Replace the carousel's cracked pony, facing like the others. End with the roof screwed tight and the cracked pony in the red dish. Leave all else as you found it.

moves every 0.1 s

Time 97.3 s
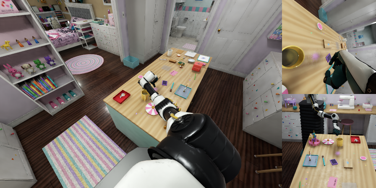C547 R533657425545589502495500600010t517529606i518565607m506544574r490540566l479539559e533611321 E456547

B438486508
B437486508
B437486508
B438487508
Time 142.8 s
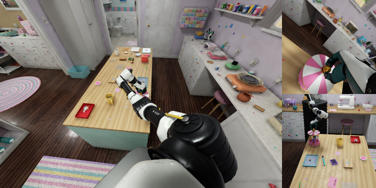C547 R499652396500600500600500497019t514529624i523563625m506562625r490543556l478542551e502606322 E456547

hold
hold
R500500499500498500500t503509498i500496499m500497499
R500500499500497500500t500499500i500499500m500499500
R500500500499494500500t500498500i500502500m500502500
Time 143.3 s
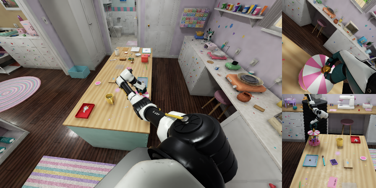C547 R499651396500600501600500499020t514528624i524564625m506562625r490543556l478542551e503607321 E456547

R500501500499489500500t500496500i500504500m500505500
R499501500500473500500t501496500i500507500m500507500r500499502l500499501
R499501499500456500500t502496500i500505500m500507500r501497503l501497503
R500500498500446500500t501499500m500504500r500498506l501498505
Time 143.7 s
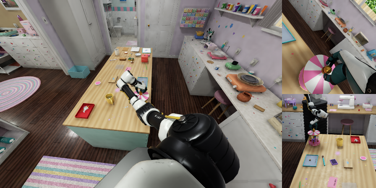C547 R499652397499600500594501535032t514523624i524570625m506569625r490541558l478540552e509615315 E456547

R501499498500444500500r500499504
R500500499500443500500r500500503l500500502
R499501499500442500500r500500502l500500502
R499501499501443500500r500500502
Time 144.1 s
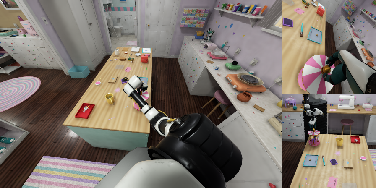C547 R499652397500600499540501592032t514523624i524570625m506571625r490540562l478539556e529625307 E456547

R499500499501442501500r500500502
R499500499500443501500r500500502l500500502
R498500499499445501500r500500502
R498500499499449501500
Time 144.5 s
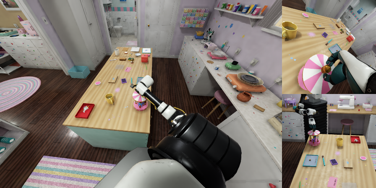C547 R499652397501600500461500592032t514523624i524570625m506571625r490540565l478539559e553619309 E456547

R499500500500453501500l501500501
R500500500500455501500
R500500500499456501500
R500500500499456501500t501501500i500499500
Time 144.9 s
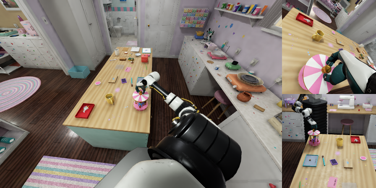C547 R499652396501600501413501549032t514523624i524570625m506571625r490540566l479539559e559609317 E456547

R500500500499456501500t501505500i500495500m500496500
R499500500499454501500
R498499499499458501500t500505500i500495500m500496500
R498499499499475500500t500504500m500496500
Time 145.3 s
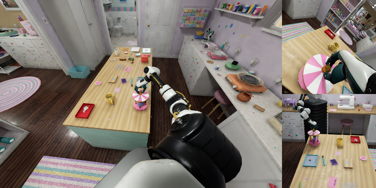C547 R499652396500600500401500489024t515527624i524566626m506567625r490540566l479539559e546604327 E456547

R499499499500493500500t500499500i500500499m500496501
R500500498500502500500i500501500m500496501
R501500499500507500500m500495500
R501501500500523499500t500506499i500498500m500498499
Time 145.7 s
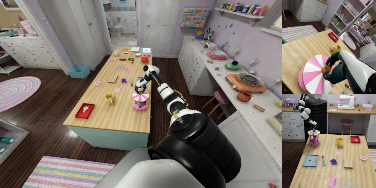C547 R498651396500600500401500486024t516526625i524566626m506563626r490540566l479539559e545604327 E456547

R501502499500538499500t500511498i499495499m500497498r500501498l500500498
R500501498500545500500t501515496i499493498m500495497r500500497
R499500498501544501500t502516495i499492497m500492496r500500497l501500497
R498500499501544501500i499491497r500500497
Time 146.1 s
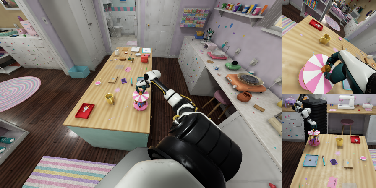C547 R499652397501600500409501541019t514530624i524565625m507563625r490540563l479539557e558608318 E456547

R498500499501545500500t503515496i499492498r500500497l501501498
R498500499500546500500m499492497r500500497l500500498
R498500499501549500500r500500497l500500498
R499500499501554500500
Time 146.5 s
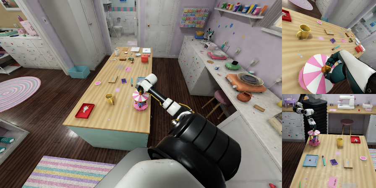C547 R499652397500600499452501588018t514530624i524564625m506562625r490540560l479539554e556616310 E456547

R499500500501558500500t504516495m500493497r500501497l500501498
R499500500500560499500
R498500500500559499500
R498500500501559499500m499494498r499501499l500501499
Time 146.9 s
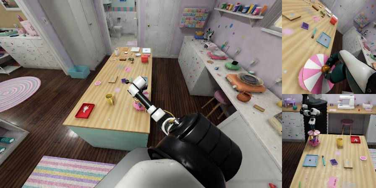C547 R499652397499600499531501595018t515529624i524564625m506561625r490541557l479540552e532625307 E456547

R499500500501559499500
R499500500500559499500
R499500500500558499500m500495498r500501499l500501499
R499500500500555498500
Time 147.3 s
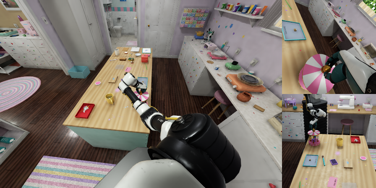C547 R499652397499600500591501541018t515529624i524564625m505561625r490542557l478541551e511617314 E456547

R500500500500548499500
R500499499500530499500
hold
hold
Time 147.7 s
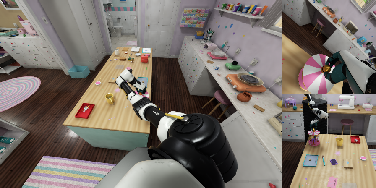C547 R499652396500600500600500498018t514529624i524564625m506562625r490542556l478542551e502607321 E456547

hold
R501500500500499500500t503512497i499495498m500496498r500501500
R501500501500497500500t501503499i500498499m500499499r500501500
R501499501500495500500t500499500i500501500m500501500r500499500
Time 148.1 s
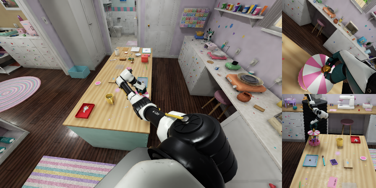C547 R499652396500600499600500499019t514529624i524564625m506562625r490543556l478542551e502607321 E456547

R501499500501490500500t500497500i500503500m500503500r500499500
R500500500501473500500t500496500i500506500m500507500
R500500500500456500500t501496500m500508500r500499502l500499501
R501500499500446500500m500505500r500499506l501498505
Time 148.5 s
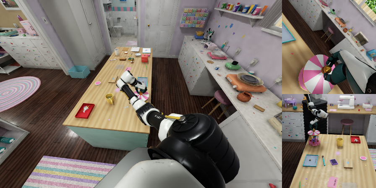C547 R499652397500600499594501534030t514524624i524570625m506569625r490542556l478542551e509615315 E456547

R501500499501443500500t501499500r500499505l500498504
R499501499501443500500m501500500l501498505
R499501499500443500500r500500502l500499504
R499501499500442500500r500500502l501500504
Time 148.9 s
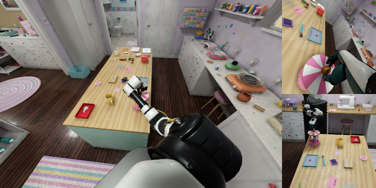C547 R499652397501600500540500592032t515523624i524571625m506570625r490541562l479539557e529625307 E456547

R499500499500441501500r500500502l500500502
R499500499500443501500r500500502
R499500499500445501500r500500502
R499501499500449501500r500500502
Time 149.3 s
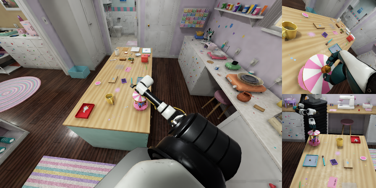C547 R499652397501600500461500592032t515523624i524571625m507570625r490540565l478539559e553619309 E456547

R499500499499452501500
R499500500499456501500
R500500501499456501500
R500500500499456501500
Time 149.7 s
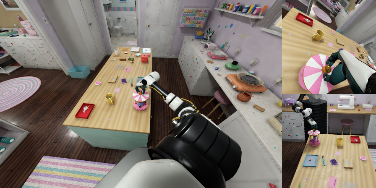C547 R498652396502600500413501549032t515523624i524571625m507570625r490540566l478539559e559609317 E456547

R500500500499455501500t500504500i500497500m500496500
R499500500499454501500
R499499499500459501500t500504500i500497500m500496500
R498499498500475501500t500504500i500497500m500496500
